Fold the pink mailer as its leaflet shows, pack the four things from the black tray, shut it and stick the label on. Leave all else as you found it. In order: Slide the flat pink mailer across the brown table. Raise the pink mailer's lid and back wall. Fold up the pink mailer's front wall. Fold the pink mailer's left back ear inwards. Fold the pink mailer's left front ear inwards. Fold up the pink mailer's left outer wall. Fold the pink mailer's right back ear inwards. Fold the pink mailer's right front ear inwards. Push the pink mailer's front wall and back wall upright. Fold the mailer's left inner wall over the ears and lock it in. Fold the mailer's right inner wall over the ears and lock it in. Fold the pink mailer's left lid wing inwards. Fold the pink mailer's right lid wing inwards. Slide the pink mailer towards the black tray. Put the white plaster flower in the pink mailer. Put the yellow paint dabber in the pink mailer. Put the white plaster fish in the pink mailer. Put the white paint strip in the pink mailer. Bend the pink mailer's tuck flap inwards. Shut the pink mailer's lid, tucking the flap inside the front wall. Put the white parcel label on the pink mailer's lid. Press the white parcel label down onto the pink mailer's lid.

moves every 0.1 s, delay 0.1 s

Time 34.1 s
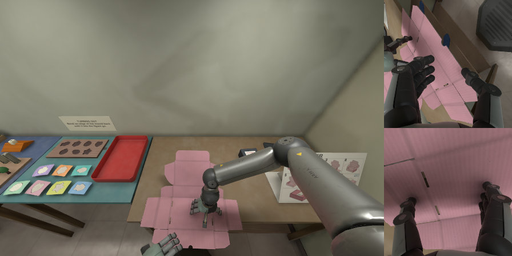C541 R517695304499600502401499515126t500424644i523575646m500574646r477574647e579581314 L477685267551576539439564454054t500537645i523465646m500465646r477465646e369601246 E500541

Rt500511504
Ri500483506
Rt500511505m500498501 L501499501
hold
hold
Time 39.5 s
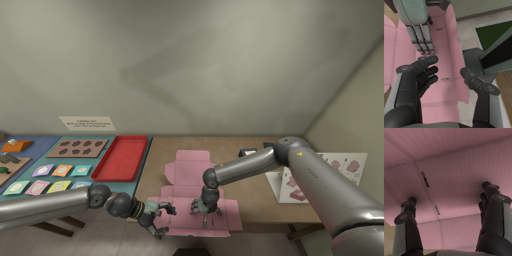C541 R517695304499600502401499516126t500424645i523574646m500574647r477574647e579581313 L468671293569573494482510402044t500534645i523473647m500473647r477473647e364580263 E500541

Rr500499500 L461506536479492494500t500497500i500502500m500502500r500502500
L461506536479492494500t500497500
L462507536479492493500t500495500i500503500m500503500r500503500
L465508535480493494500t500485496i500507498m500507498r500507498
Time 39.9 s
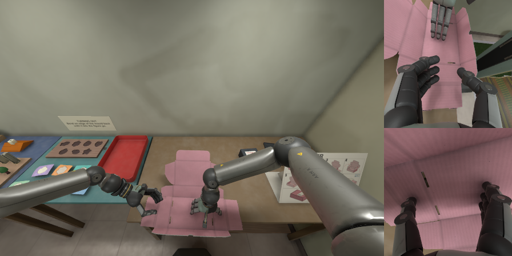C541 R517695303499600502401499516126t500424645i523574646m500574647r477574647e579581313 L453673307576563483492484402035t500528644i523475646m500475646r477475646e365580266 E500541

L474512538484494495500t500501500i500500501m500500501r500500501
Ri500485506 L486518539490496497500t500504502i500497501m500497501r500497501
L497524542495498499500t500507502
L505524539t500503501
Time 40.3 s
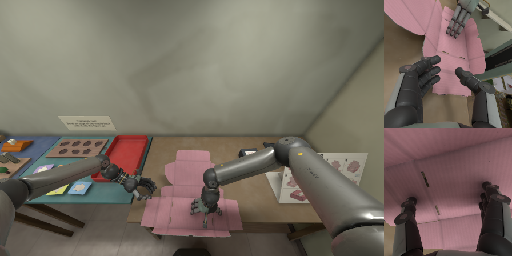C541 R518695303499600502401499516126t500424645i523574647m500574647r477574647e580581313 L444681325582553477498463407032t500525645i523476647m500476647r477476647e380588284 E500541

R502510497 L505515523
L502505507
Ri500485504
Rt500513505
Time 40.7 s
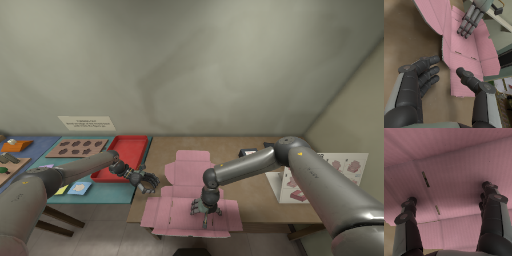C541 R517695303499600502401499516126t500425645i523574647m500574647r477574646e579581313 L444684331581553477498463407033t500526645i523475647m500475647r477475647e388591290 E500541

hold
hold
L511501499499500500500
L526503498498501500500e509504505
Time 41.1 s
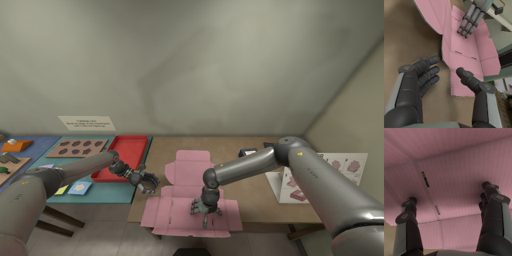C541 R518695303499600502401499516126t500425645i523574647m500574647r477574646e579581313 L445685332581553477498463407033t500526645i523475647m500475647r477475647e388591290 E500541

L531504493
L526502487
L516499477503500500500
Rm500497501 L507497468506500500500
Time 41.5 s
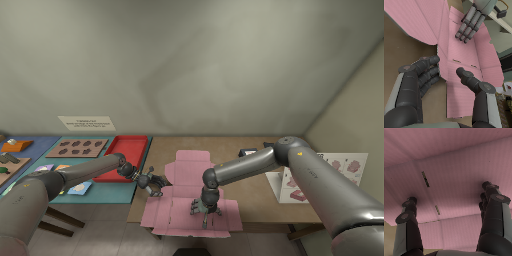C541 R517695303499600502401499516126t500425645i523574647m500574647r477574646e579581313 L456686327581553476497462407034t500526645i523474647m500475647r477475647e388593289 E500541

Rr500498501 L507500460509500500500i500502500m500501500
Rt500512504i500485504 L513505457513501500500
L521501468515500499500i500504500
Rm500498501 L528499479513500499500e491501482
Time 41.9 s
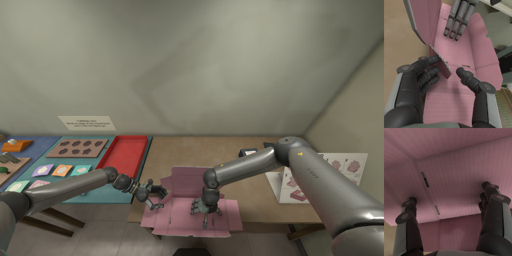C541 R518695303499600502401499516126t500424645i523574647m500574647r477574647e580581313 L460686313581556485497478402033t500526645i523473647m500475647r477475647e376593274 E500541

L534497489510498500500e498504491
Rt500513504 L536495499505494500500i500503500e503508496
L535494505500490500500
L533494508498488500500
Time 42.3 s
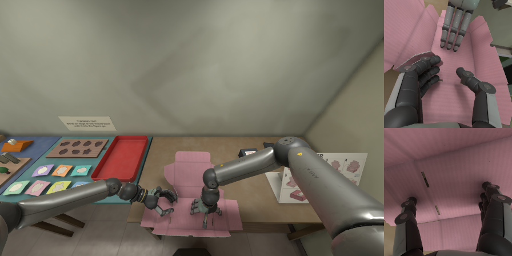C541 R517695303499600502401499516126t500424645i523574646m500574647r477574647e579581313 L476684311582557499506489401033t500526645i523477647m500475647r477475647e374597268 E500541

Rr500499500 L528497509499487500500i500499500
L522501510501487500500i500498500
Ri500485505 L515503509502490500500
L509503507502494500500
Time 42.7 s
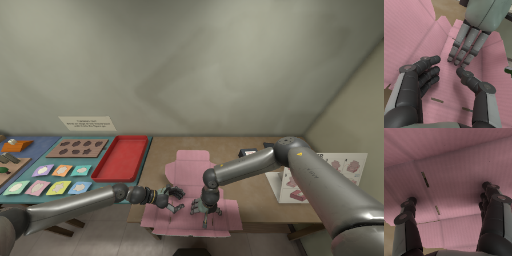C541 R517695303499600502401499516126t500424645i523574646m500574647r477574646e579581313 L485684315581557512522489403033t500526645i523476647m500476647r477475647e376601266 E500541

Rr500499501 L503501502
L497499497499502500500
L490497493498508500500
L482497490498512500500
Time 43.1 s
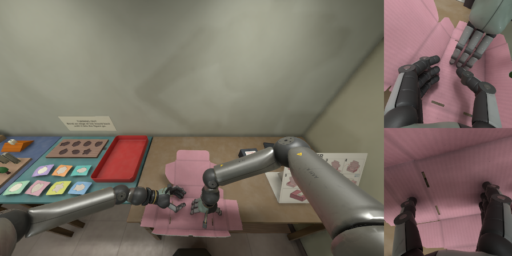C541 R517695303499600502401499516126t500425645i523574646m500574647r477574647e579581313 L485684315581557512522489403033t500526645i523475647m500476647r477475647e377602266 E500541

Rm500497501 L474498490498514500500
L468502491498514500500
Rt500512505 L465504494499512500500
Rr500498500 L464504496500508500500e494488504
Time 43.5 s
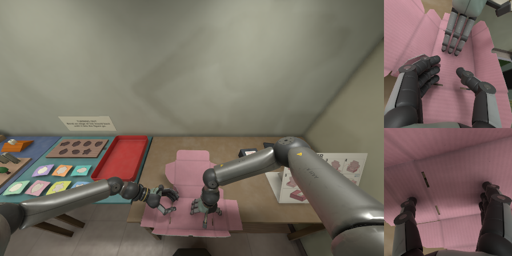C541 R517695303499600502401499516126t500425645i523574646m500574647r477574647e579581313 L473684311582557495503487401033t500526645i523477646m500476647r477475647e374597268 E500541

L464503495501504500500e490486498
Ri500485505 L464502492
L463502484504497500500
L465505473509494500500
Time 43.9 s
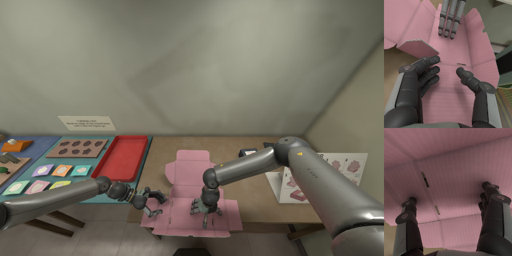C541 R517695303499600502401499516126t500424645i523574647m500574647r477574646e579581313 L457685308582557492498489401033t500526645i523476647m500476647r477475647e370591266 E500541

Rt500512504 L470507464512493500500
Rr500499501 L480505462512493500500
L491504465511492501500
L501502468510492501500
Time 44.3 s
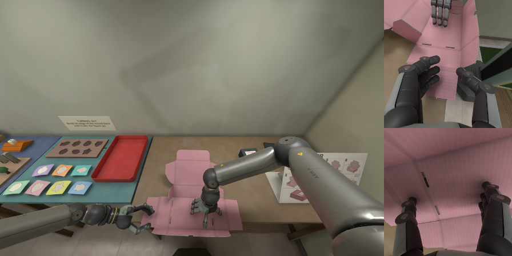C541 R518695304499600502401499516126t500424645i523574647m500574647r477574647e580581313 L445688293581557510508505401033t500526645i523476647m500476647r477475647e361583250 E500541

L512501476507492501500
L524499490504492501500
L525498506502491500500
L516496520502490500500
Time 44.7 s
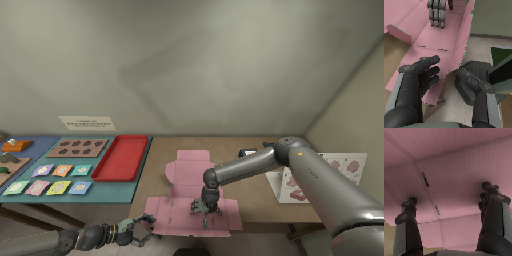C541 R518695304499600502401499516126t500424645i523574647m500574647r477574647e579581313 L451688286578557525520515403033t500526645i523476647m500476647r477475647e360582243 E500541

L512495527504489501500
Rm500498501 L514496528505487502500
L522497521504489502500e508516506
Rt500512504 L531498513504494502500
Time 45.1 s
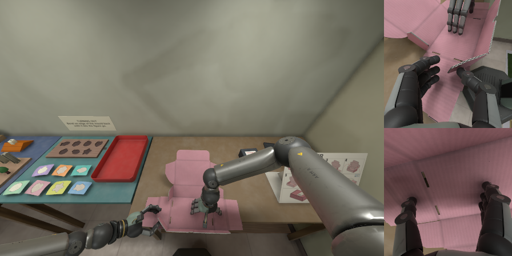C541 R518695304499600502401499516126t500424645i523574647m500574647r477574647e579581313 L457687297572556541536520409034t500527645i523476647m500476647r477475647e362587243 E500541

Rr500499500 L536500507501504501500
Ri500486505 L536502502495515499500
L532504500493521498500
L528505498493524498500
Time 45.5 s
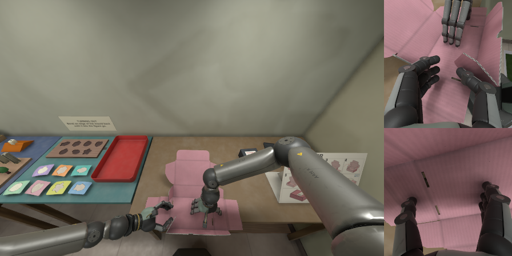C541 R518695304499600502401499516126t500425645i523574647m500574647r477574646e579581313 L473688300578557527522517404033t500526645i523476647m500476647r477475647e368596252 E500541

L523504495496523499500
L519503492500521500500
L514503491502517500500
L509502493502511500500
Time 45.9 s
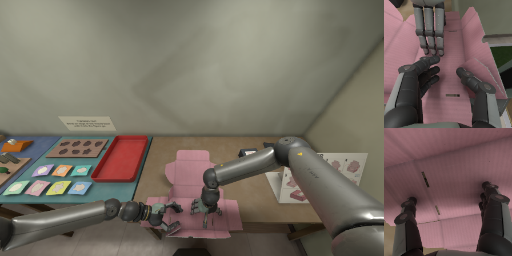C541 R517695303499600502401499516126t500425645i523574647m500574647r477574646e579581313 L481689297582556503494515401033t500526645i523475647m500476647r477475647e372599261 E500541

Rt500511504 L502501498500501501500t500501501
Ri500486504 L494499503498492501500
L486497506498484500500e488492485
Rr500499501 L481495508499478500500
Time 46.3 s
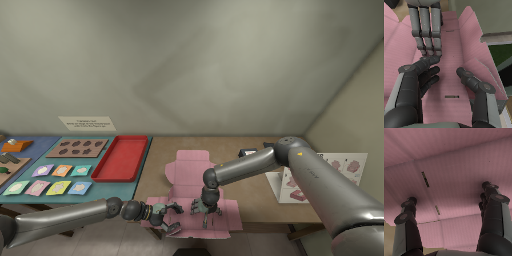C541 R517695303499600502401499516126t500425645i523574647m500574647r477574646e579581313 L479689297582557508500514401033t500526645i523475647m500476647r477475647e371598260 E500541

L476494507503475501500t500501500
L471493504508474502500
L466494502508480502500
L464497502504490501500
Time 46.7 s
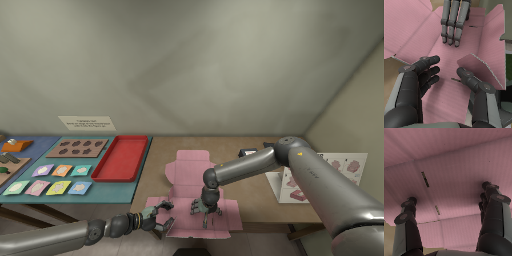C541 R517695304499600502401499516126t500425645i523574647m500574647r477574647e579581313 L466686300572557539533521408034t500527645i523475647m500476647r477475647e365593247 E500541

L464499503499499499500t500499500
L463500504496504498500
Rr500499500 L474500503497505499500
L489500501
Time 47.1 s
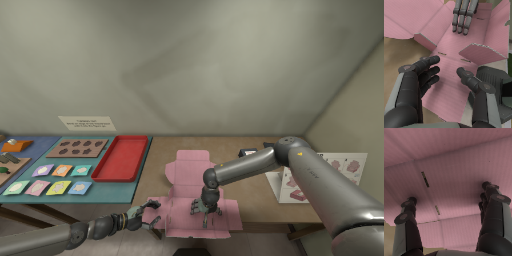C541 R518695303499600502401499516126t500424645i523574647m500574647r477574647e579581313 L452686302574557537532519407033t500527645i523475647m500476647r477475647e361587245 E500541

L499499499
L501499499500500500500
Rm500497500
hold
hold
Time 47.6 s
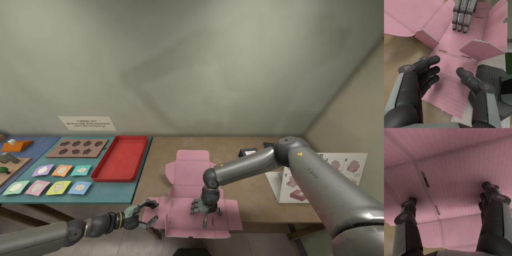C541 R518695303499600502401499516126t500424645i523574647m500574646r477574647e579581313 L451686301574556536531518407033t500526645i523475647m500476647r477475647e361585245 E500541

Rm500498501
L502501499
hold
hold
L497498500t500498500m500501500r500501500
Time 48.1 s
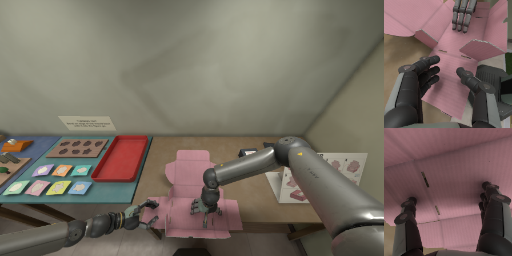C541 R518695303499600502401499516126t500424645i523574647m500574646r477574647e579581313 L451686301574556536531518407033t500526645i523475647m500476647r477475647e361585245 E500541

L482492500t500495500i500504500m500504500r500504500
Rt500511504 L467486500502502500500t500496499i500502500m500502500r500502500
L467487498506507501500t500487496i500507498m500507498r500507498
L475492496511511503500t500498500i500502500m500502500r500503500
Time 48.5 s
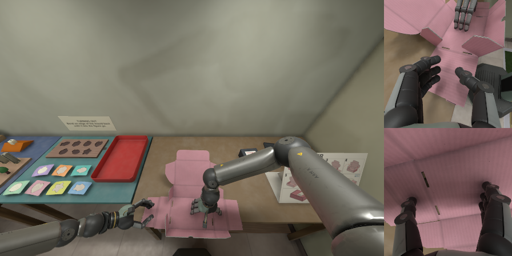C541 R517695303499600502401499516126t500424645i523574647m500574646r477574647e579581313 L444683301575556535530519406028t500523645i523478647m500478647r477477647e359580243 E500541

Rm500498502 L486497494515516503500t500495498i500503499m500503499r500503499
Ri500487504 L492500492518519504500t500504501i500500501m500499501r500500501
L496501491520521504500t500503501
Rm500498501 L496502491520521505500
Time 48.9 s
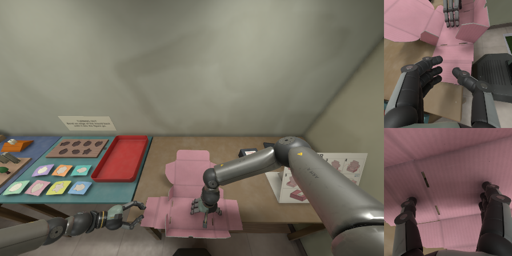C541 R518695303499600502401499516126t500424645i523574647m500574647r477574647e579581313 L436681299579553529507540409020t500518644i523481646m500481646r477481646e357576242 E500541

L496502491519521505500
L496501492520521504500
L496502491520521504500
Rm500498500 L496502491520521505500
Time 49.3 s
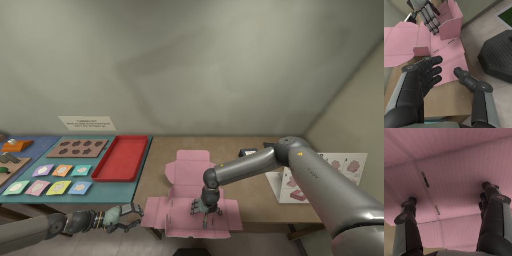C541 R518695303499600502401499516126t500424645i523574647m500574647r477574647e579581313 L434682295584551519477565427023t500521645i523480647m500480647r477480647e358576244 E500541

L496501491520521505500
L496501492519521504500
Rm500499500 L496501491520521504500e501498510
L497502491520521505500e501498509
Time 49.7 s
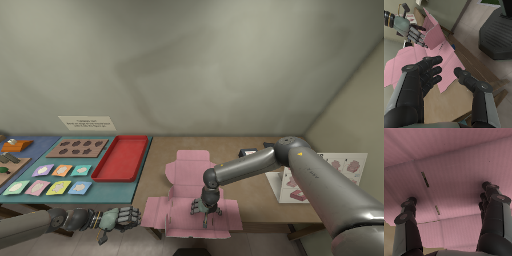C541 R518695303499600502401499516126t500424645i523574647m500574646r477574647e579581313 L431683290584554507452580465023t500521645i523480647m500480647r477480647e358575247 E500541

L497507494517519505500
L498515496514515504500
L499527501509510504500
L501535505504505504500
